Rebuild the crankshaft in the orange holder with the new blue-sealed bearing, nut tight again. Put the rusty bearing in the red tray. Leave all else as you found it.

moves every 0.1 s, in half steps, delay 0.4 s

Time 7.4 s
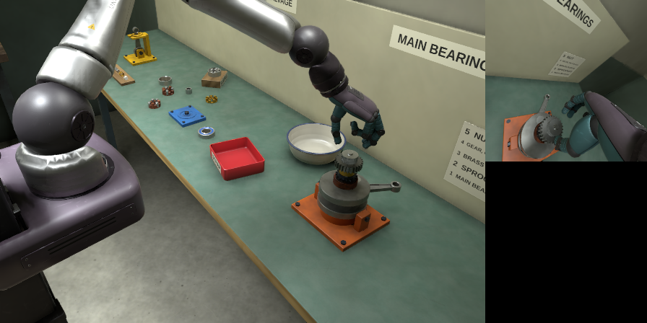C536 R559618433500600500599500487044t515517624i523576625m506576625r490540566l479539560e453531453

R498530499
Rt500509500i500491500m500491500
R500506497t500506500i500497500m500497500
R500502497t500502500i500498500
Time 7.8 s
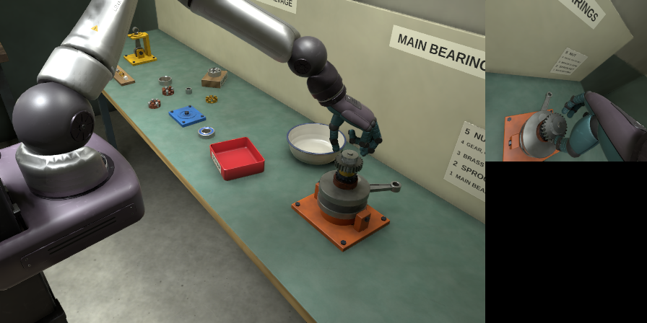C536 R559623433500600500599500487044t515517624i523576625m506576625r490540566l479539560e455532453

Rt500503500i500501500
R498500499500498500500
R500500497500496500500t500504500
R500500497500494500500t500504500
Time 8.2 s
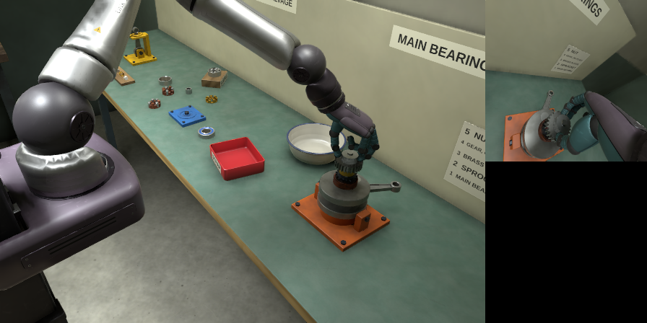C536 R559627433500600500599500487034t515523624i524573626m506572625r490540566l479539560e456533453

R500500497500490500500t501510498i499494499m500495499r500500499l500500499
R500500497500484500500t502523492i499487497m500488496r500500497l501500497e520464465
R500500497500470500500t504534486i498481495m499483494
R498500496500454500500r500500497l501501497
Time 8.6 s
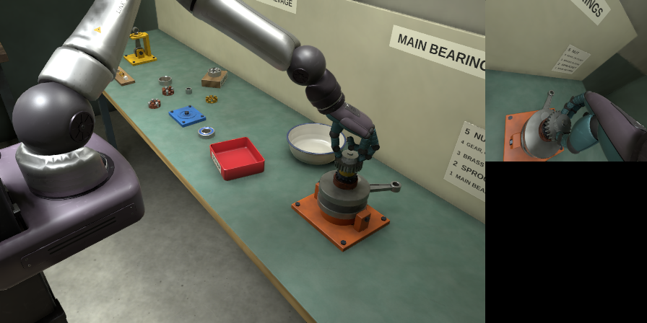C536 R559628433500600500599500488033t515525624i524574626m506573625r490540566l479539560e457533453

R498500496500436500500t503534486i498481495m500483494r500500497l501500497e572412360
R500498497500420500500t503533486r500500497l500500498
R500496497501404498500r500500497l500500498
R501496498503392500500
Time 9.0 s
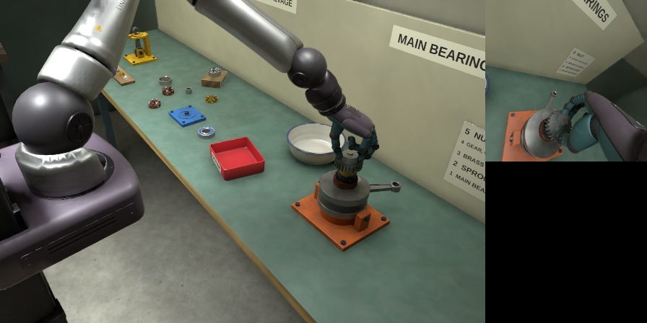C536 R559628433500600500600500500028t516528624i524572625m506571624r490540563l479539557e460528448

R500498500503386500500r500501497l500501498
R498498499503392500500
R498498499501410498500
R497498497500434500500m499484494r499501498l500501499
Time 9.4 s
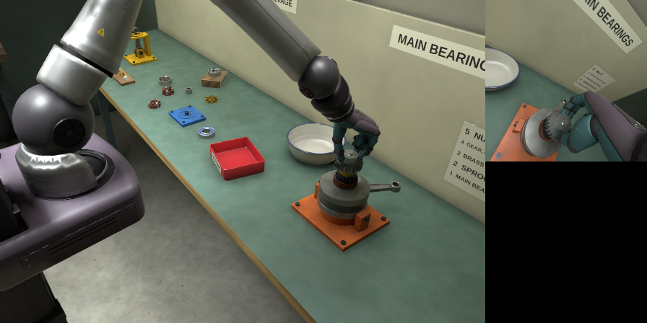C536 R559628433500600499589501545028t515528624i524572625m507571625r490540560l479539554e471515426

R496498499500462500500
hold
hold
hold
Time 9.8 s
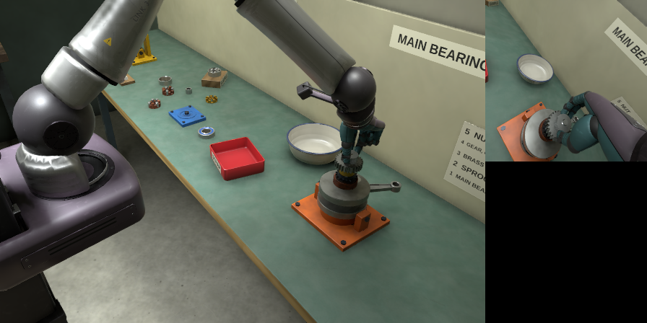C536 R560628433500600500549500587028t515528624i524571625m507571625r491541558l479540552e482518416

R507496508t505531488i498484496m500485495r500501499l500501499
R517496517t502514496i499493498m500493498r500501500
R524496522t500499500i500501500m500501500r500499500l500500501
R528496523r500499500l500499501
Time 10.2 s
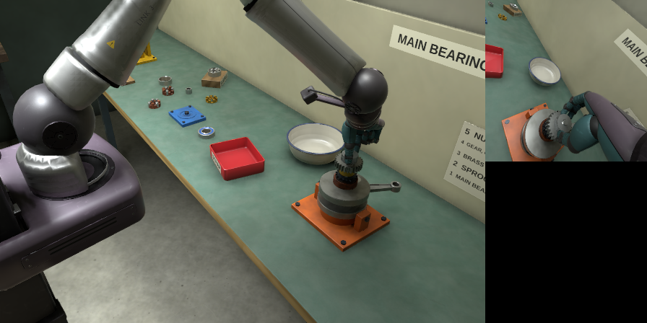C536 R560628433500600500538500592028t514528624i524571625m506571625r490542556l478541552e485520415

R527498524t499503499i500505501m500507501
R521498522t501504499i500506501m500506501
R514498521t504501499i500504500r500499504l501500502
R511498519t506501499i500501499m500501500l502497503
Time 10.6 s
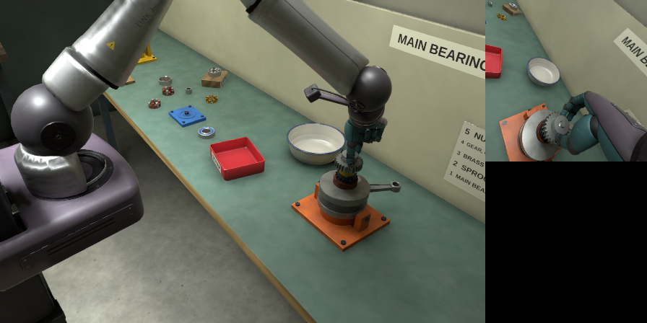C536 R562627434500600500538500592034t514520625i524570625m506569624r490542556l478542551e486522416

R506498521t507503500i500499500r500499507l501498505
R504498521t508505500l500500503
R500498523t508507500r500500504l500500502
R495498522t508506500l500500502
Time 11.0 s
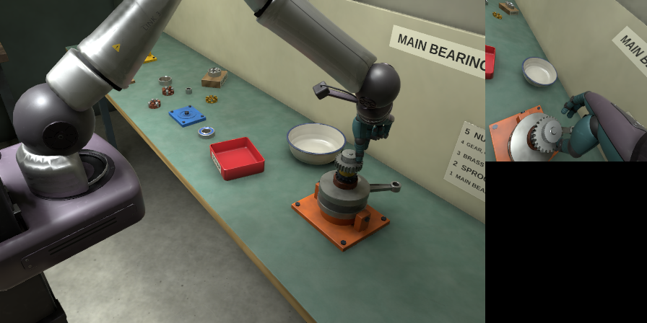C536 R566627437500600500538500593044t510516624i524576626m506575625r490541557l478541552e487524417

R491498524t510506500r500500502l501499502
R486500520
R483500517t510500501l500500502
R481500513t508496501
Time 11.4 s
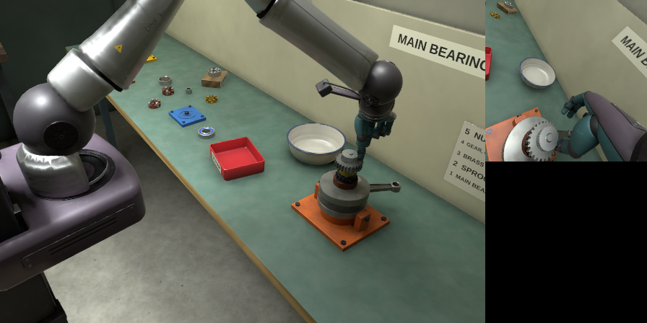C536 R568627440500600500538500593042t511518624i524575626m506575625r490540564l478539557e488525418

R482500509t505494501
R482500506t502493501
R480500502t500492501
R480500499t498492501
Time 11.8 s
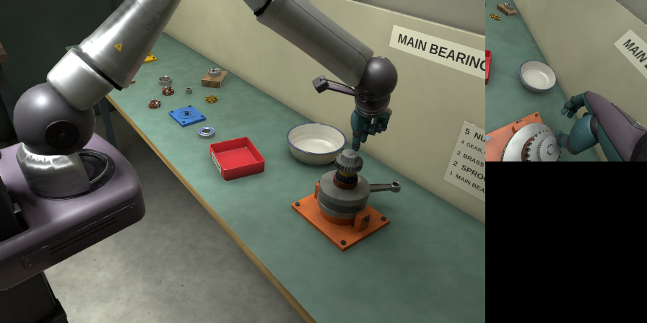C536 R566627443500600500538500593034t517526623i524575626m506575625r490540566l479539559e487525420

R480500496t497492501
R481500492t496492501
R482500488t496492501
R483500483t495492500
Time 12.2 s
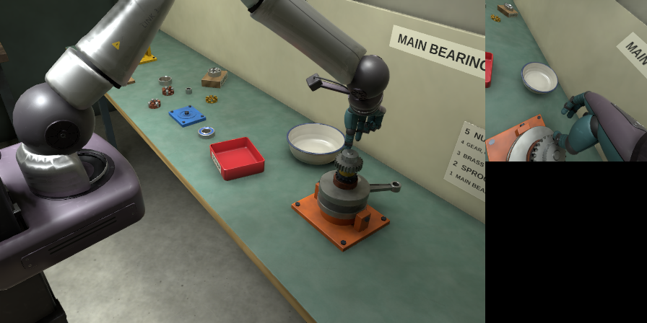C536 R564627445500600500538500592037t521523624i524575626m506575625r490540566l478539560e485524421

R488500480t494492500
R490500477
R495500475t493494500
R497500475t493496499
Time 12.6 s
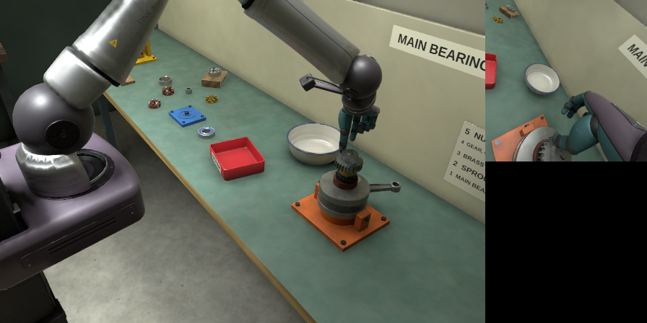C536 R560627445500600500538500592040t519519625i524575626m506575625r490540566l478539560e483522420

R502500476t493499499
R506498477t493501499
R510498478t493503499
R514498480t493505500
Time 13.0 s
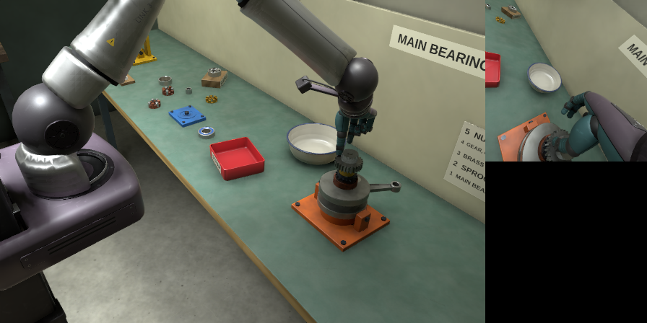C536 R558627443500600500539500592045t518514625i524575626m506575625r490540566l478539560e482520419

R517498483t493507500
R519496487t494508499
R519498489t496511499
R519498495t498512499
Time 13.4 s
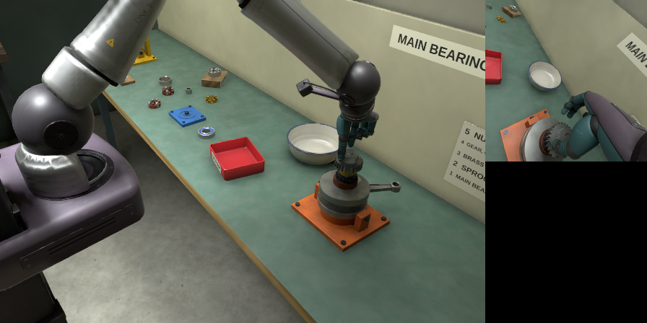C536 R558627439500600500539500592048t515511624i524575626m506575625r490540566l478539560e483520418

R518498499t501512499
R517498504t503512499
R518496507t505512499
R517496511t506512499
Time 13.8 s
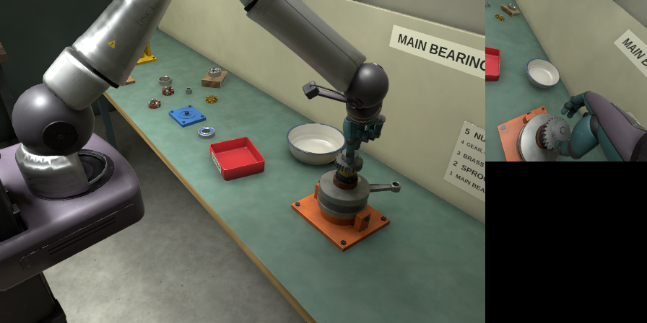C536 R561627436500600500539500592048t510512624i524575626m506575625r490540566l478539560e485521417

R513496516t507511499
R509496518t508510499
R505496519
R504496521t509506500
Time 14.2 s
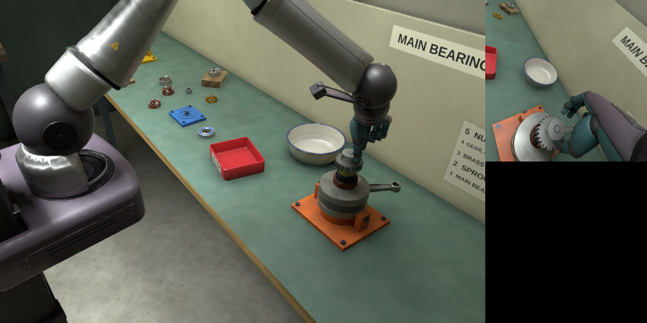C536 R565627436500600500538500592043t509517624i524575626m506575625r490540566l478539560e486523417

R500498523t509502500
R496498520t509499501
R492498519t507495501
R489500517t506493502
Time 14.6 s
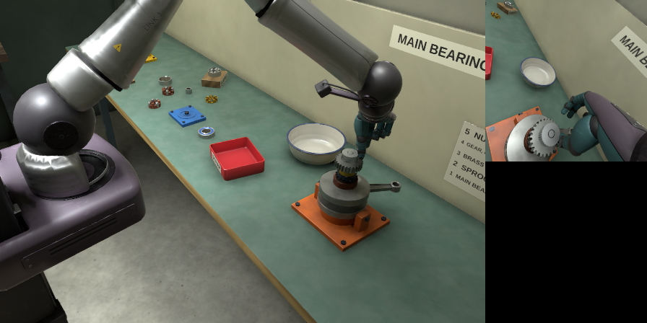C536 R567627438500600500538500592034t511526623i524575626m506575625r490540566l478539560e487525418

R487500516t505491502
R484500513t503490501
R482500509t502489501
R481500505t501489501
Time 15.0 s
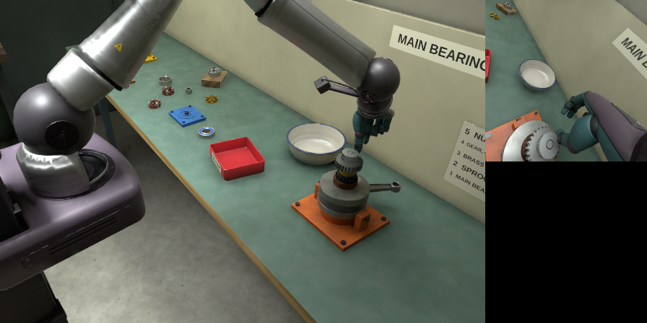C536 R567627442500600500538500592031t517528623i524575626m506575625r490540566l478539560e487525419

R480500502t500489501
R480500499t498489501
R479500494t497489500
R480500489t496490500e495488491
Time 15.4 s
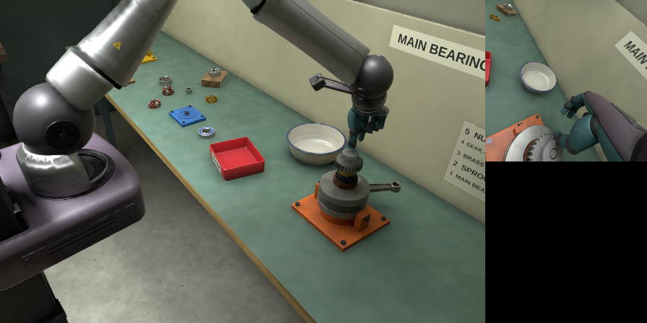C536 R565627445500600500538500592036t519524624i524575626m506575625r490540566l478539560e485525421

R481500485t496490500
R485500480t495491500
R489500478t494492500
R492500478t493494500
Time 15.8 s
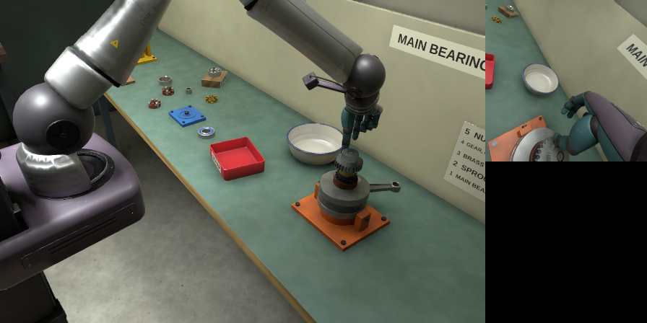C536 R561627446500600500538500592040t519520624i524575626m506575625r490540566l478539560e484523421

R496498476t493496500
R499498476t493498500
R502498476t492500500
R506498477t492502500
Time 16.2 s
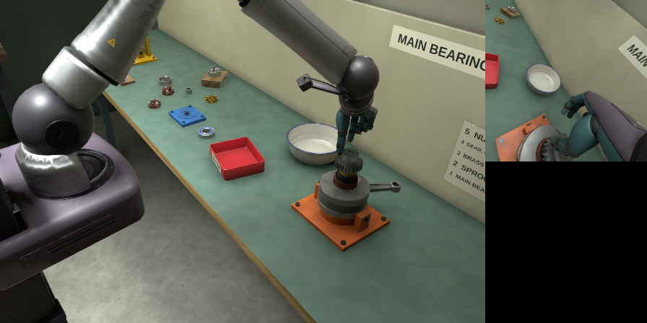C536 R558627444500600500539500592045t519514624i524575626m506575625r490540566l478539560e482521419

R509498476t493505500
R513498477t493507499
R515498481t494509499
R517498485t495510499
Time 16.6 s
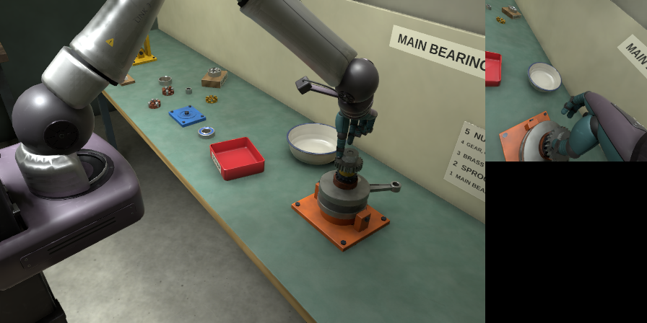C536 R558627441500600500539500592049t516511625i524575626m506575625r490540566l478539560e482520418

R513498493t497511499
Rt498512499
Rt500513498
Rt502514498
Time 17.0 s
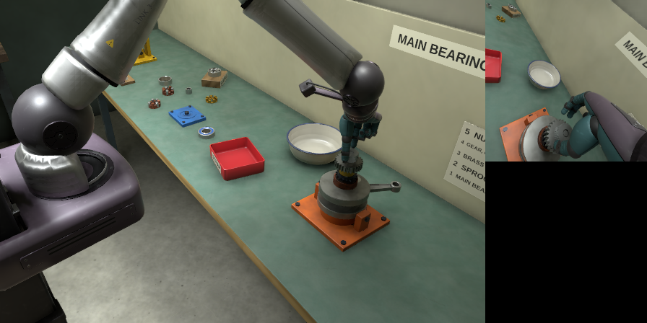C536 R559627437500600500539500592049t512511625i524575626m506575625r490540566l478539560e483520417

Rt503514498
Rt504514498
R503496505t504515498
R507496503t505515498
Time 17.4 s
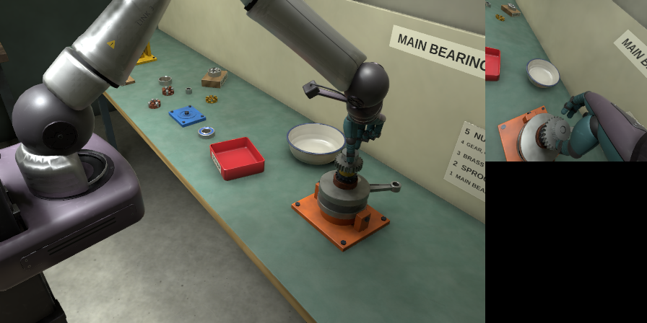C536 R561627436500600499539501592046t510513624i524575626m506575625r490540566l478539560e484521417

R513494506t505516498
R517494508t504517498
R517494511t504517498
R517496514t505518498
R513496519
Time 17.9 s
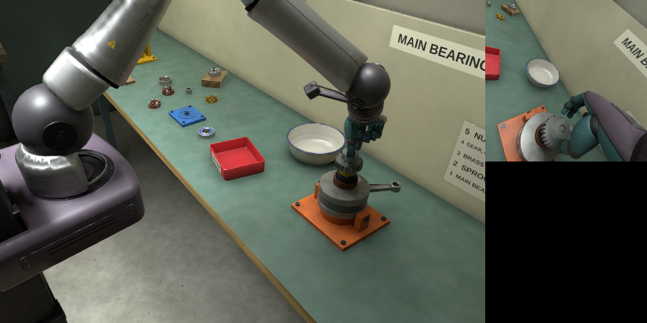C536 R561627435500600499539501592045t512514624i524575626m506575625r490540566l478539560e485521416

R509496520t508515498
R505496522t509510498
R502496520t508503499
R501498521t508499500
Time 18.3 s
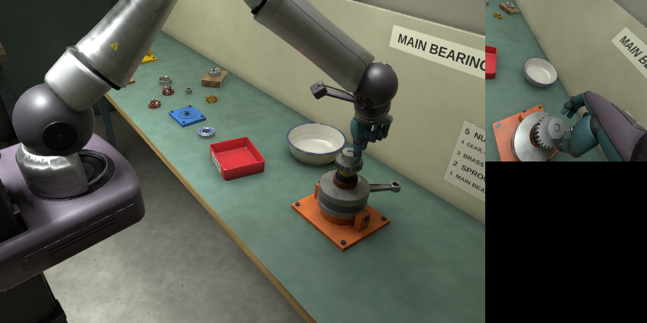C536 R565627435500600499538501592041t511519624i524575626m506575625r490540566l478539560e487523417

R498498519t507495501
R495498519t506492502
R493498518t504490502
R489498517t503488502
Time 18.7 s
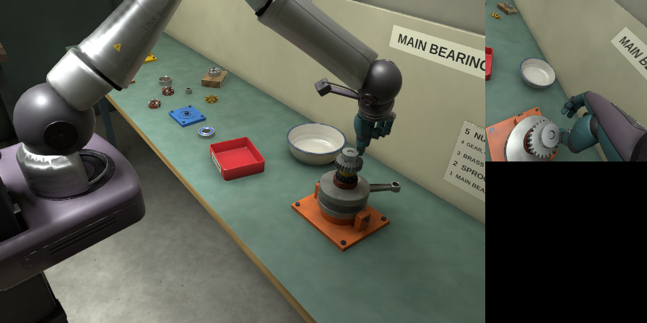C536 R567626439500600500538500592028t514532622i524575626m506575625r490540566l478539560e487525418

R486498514t502488502
R483500512t501488502
R481500508t500488502
R480500502t500488501
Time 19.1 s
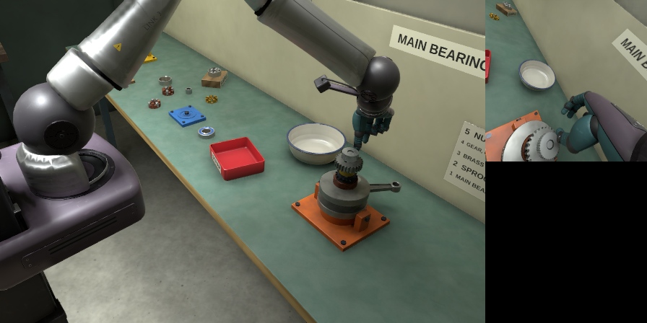C536 R567626442500600500538500592031t519529623i524575626m506575625r490540566l478539560e487525419

R480500499t499488501
R481502495t498488500
R479502491t497488500
R480502486t497488500
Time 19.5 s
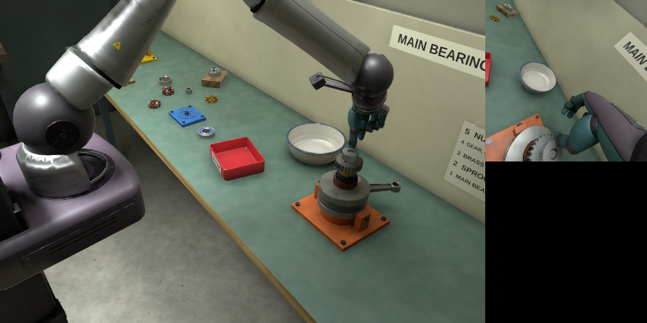C536 R565626445500600500538500592037t518523624i524575626m506575625r490540566l478539560e485524420

R483500483t495489500
R488500480t494492500
R491500480t493495500
R495498478t492498500
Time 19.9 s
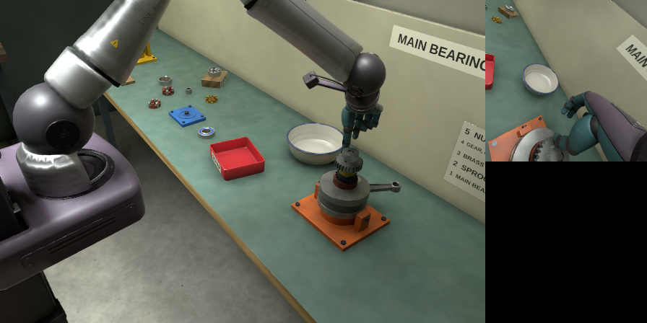C536 R562626446500600500538500592039t519520624i524575626m506575625r490540566l478539560e483522420

R498498477t492502500
R500498477t493504500
R503498477t493506499
R506498477t494508499
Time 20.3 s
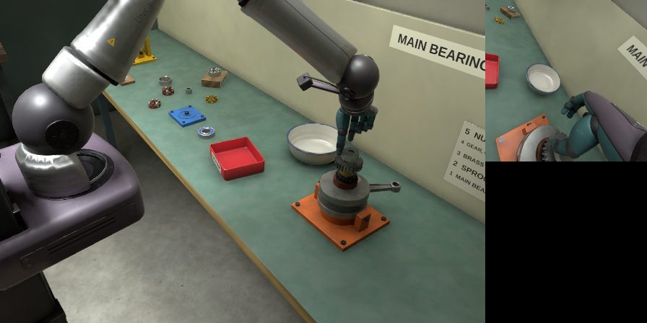C536 R558626443500600500539500592049t518510625i524575626m506575625r490540566l478539560e482520420

R506498477t495509499
R509498476t495510499
R511498473t496511499
R509498473t501501500i500494500m500490501
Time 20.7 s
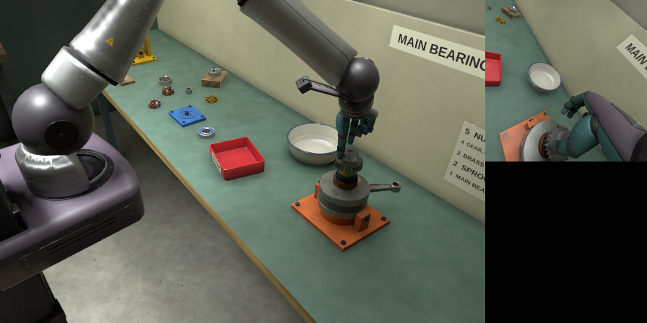C536 R558626440500600500539500592050t515510625i524575626m506575625r490540566l478539560e482520418

R502498476t503498500
R496500479t504497500i500494500m500495500
Rt502503500i499498500m500499500
Rt501511499i499496499m500496498r500500499l501500499
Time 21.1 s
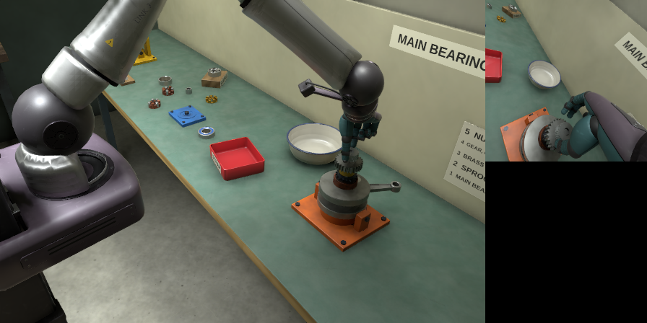C536 R559626436500600500539500592045t511514624i524575626m506575625r490540566l478539560e483520417

Rt502520497i499492497m500490496r500500497l501500497
Rt502526494i498487496m499485494
Rt502522494i498487496m499485494r500500497l501500497
R497498495500496500500t502523493i498485496m500483494r500500497l501500497
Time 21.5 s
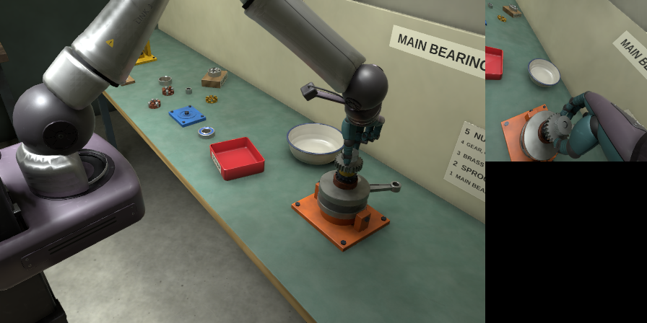C536 R559626433500600500538500592040t515514624i524569626m506570626r490540566l478539560e484520416

R499498494500480500500m500483494
R499498494500456500500r500500497l500500498
R499498494500424500500r500501497l500500498
R499498494500404500500
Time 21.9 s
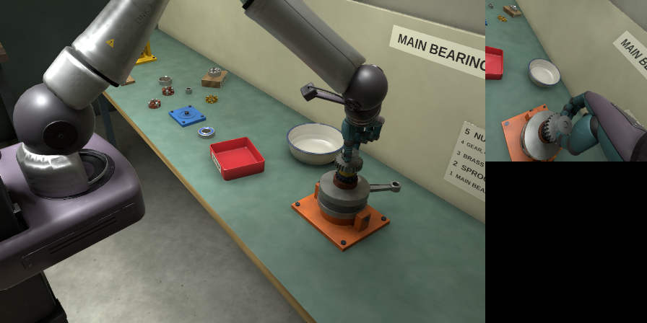C536 R559626433500600500538500592029t515524624i523568625m505569625r490540563l479539557e484520416

R499500494500406500500r500501498l500501498
R499498494500420500500e544552484
R499492494500442500500
R499486494500458500500t501523493r499501499l500501499
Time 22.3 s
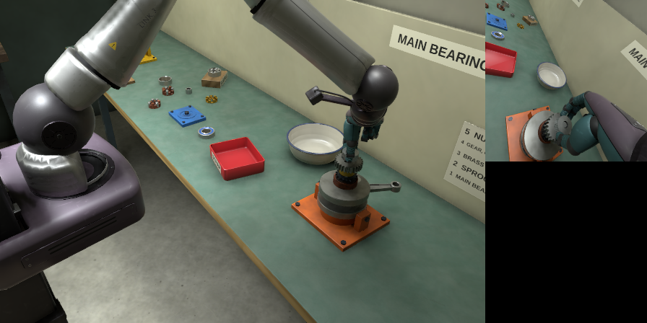C536 R559626433500600500518500598028t515524624i524567625m506568626r490540559l479539554e487523414

R499488494500476500500
hold
Rr500501499l500501499
hold
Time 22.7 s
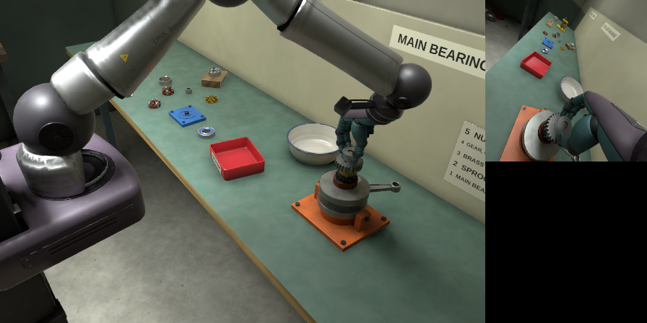C536 R559626433500600500470500595028t516524624i524567625m506568626r490541557l479540552e495531412

R498496496
hold
R498484496
R501464496
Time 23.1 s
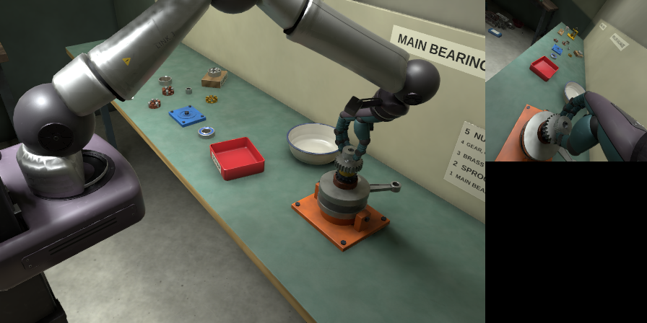C536 R559625433500600501460499592028t515524624i524567625m506568626r490542556l478541551e496533411

R508446491500502500500
R519442479498508499500
R539456465500518500500
R561478444500528500500
R578506429500536500500
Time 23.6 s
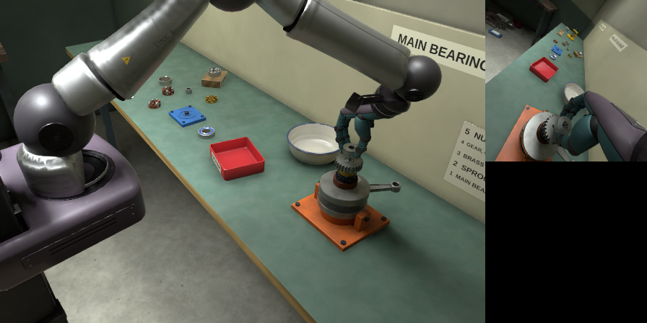C536 R560622433500600500460500592028t515523624i524566625m506567626r490542556l478542551e496532411

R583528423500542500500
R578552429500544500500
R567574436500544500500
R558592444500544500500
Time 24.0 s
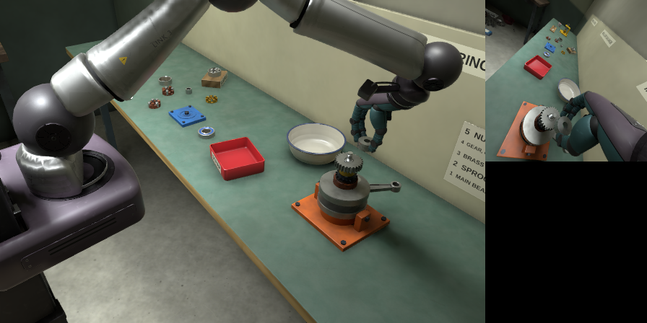C536 R565616428500600500468500595028t515523624i524566625m506567626r490542556l478542551e496531408

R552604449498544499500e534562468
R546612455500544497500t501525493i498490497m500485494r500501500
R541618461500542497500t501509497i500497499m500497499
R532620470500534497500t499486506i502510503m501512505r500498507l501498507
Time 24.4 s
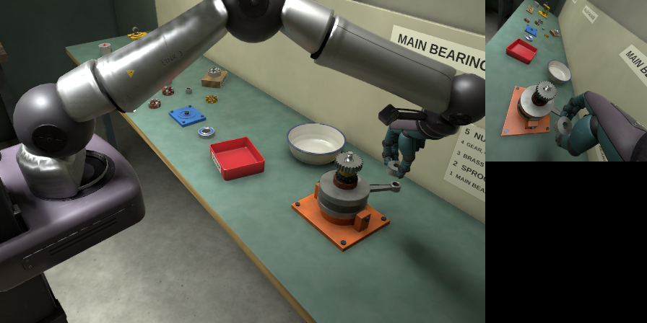C536 R580625415499600500495500600028t515523624i524566625m506567626r490542556l478542551e504541401

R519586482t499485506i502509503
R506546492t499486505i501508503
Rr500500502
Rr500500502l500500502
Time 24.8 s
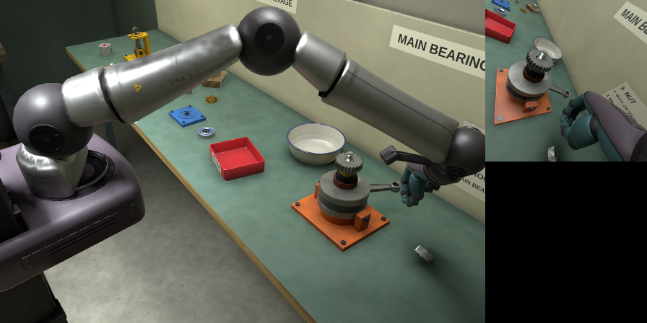C536 R588644407499600500520500598000t516545618i522555622m506553620r490543556l478542551e509552396

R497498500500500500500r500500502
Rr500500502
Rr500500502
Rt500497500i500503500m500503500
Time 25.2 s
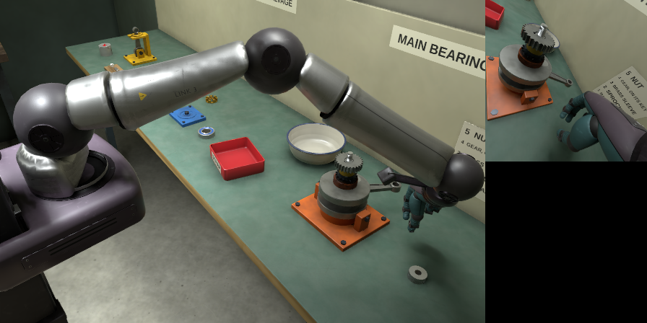C536 R590653406500600500526500597020t515530624i524564625m506565625r490541563l479540558e511559395

R495480503t500486500i500515500m500514500
R491458505500504500500t500477500i500523500m500523500
R479426516500510500500i500519500
R463402529500520500500
R453384542500528500500
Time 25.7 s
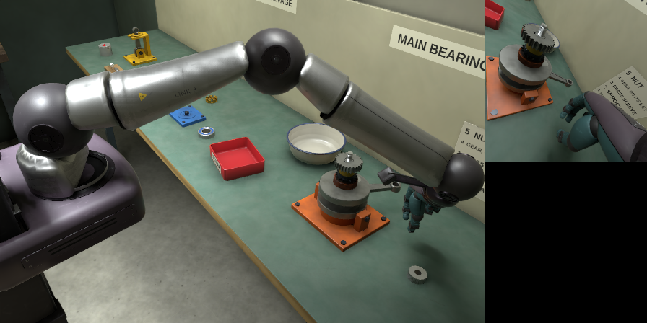C536 R590653406500600500526500597022t515528624i524565625m506565625r490540566l478540559e511559395

R445380548500532500500
R439386553500534500500
R428398560500534500500
R418418570500536500500e397396551
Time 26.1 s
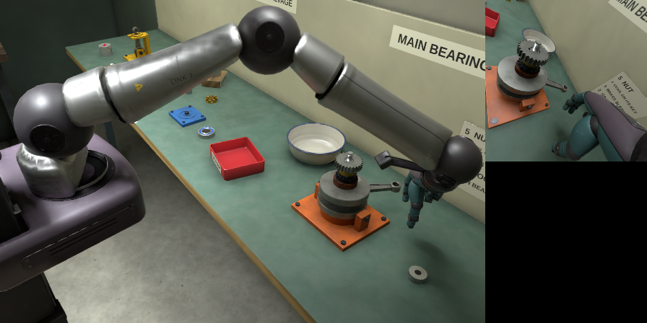C536 R588643408500600500531500595066t515507624i524587626m507587625r490540566l478540559e508549398

R407442579500534500500e395408547
R407472579499532502500e405428541
R415498573499528502500
R439532551499520502500
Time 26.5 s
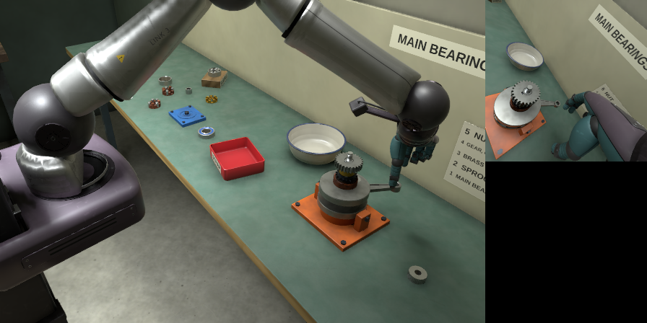C536 R579624417500600500548500588068t515505624i524588626m507588625r490540566l478540559e494528408

R463562529
R484576510
R493572502
R498548499
